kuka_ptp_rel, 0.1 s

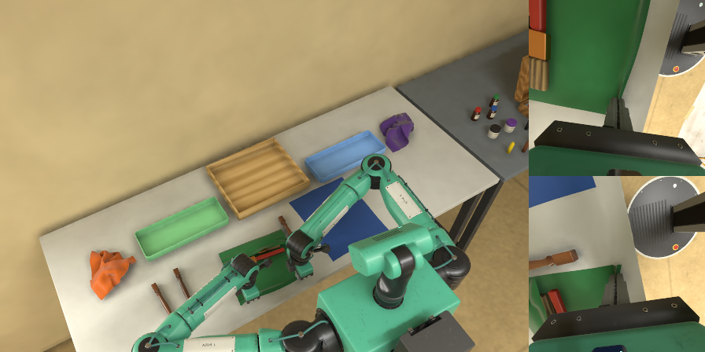R joints 93 7 -100 115 -91 81 21, 375 73 13, 0 -1 -100, -100 5 0, 2. L joints 84 68 -93 138 82 -86 -20, 385 271 13, 0 0 -100, -100 2 0, 2. Torso joints 559. Base. Camera -326 536 1566, 58 -28 -77, -46 -89 -2

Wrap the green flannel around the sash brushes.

R: PTP_REL {A1 0.19, A2 0.09, A3 0.22, A4 0.04, A5 0.26, A6 0.14, A7 -0.08}
R: GRIP(0.0)
L: PTP_REL {A1 0.21, A2 -0.03, A3 0.18, A4 -0.06, A5 0.32, A6 -0.18, A7 -0.06}
L: GRIP(4.6)
